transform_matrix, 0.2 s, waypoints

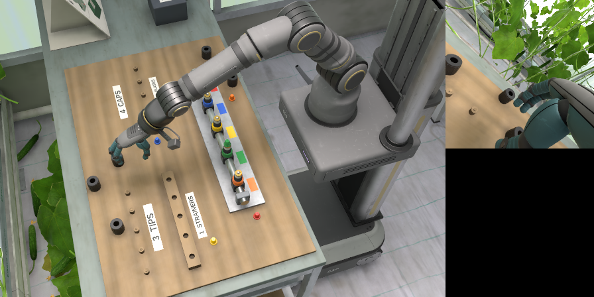R 631 54 112, 7 -1 -100, 99 -12 7, 49, tips 13 8 105, 20 69 106, 6 70 105. Base. Camera 626 767 1135, -17 -54 -82, -95 30 0
matrix: 0.121 0.990 0.067 0.631 0.993 -0.121 -0.011 0.054 -0.003 0.068 -0.998 0.112; gripper: 0.049; thumb: 0.013 0.008 0.105; index: 0.020 0.069 0.106; middle: 0.006 0.070 0.105
base: 0.000 0.000 0.000

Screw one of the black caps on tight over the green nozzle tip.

matrix: 0.043 0.997 0.070 0.695 0.999 -0.043 0.002 0.047 0.005 0.070 -0.998 0.083; gripper: 0.048; thumb: 0.013 0.009 0.105; index: 0.020 0.070 0.106
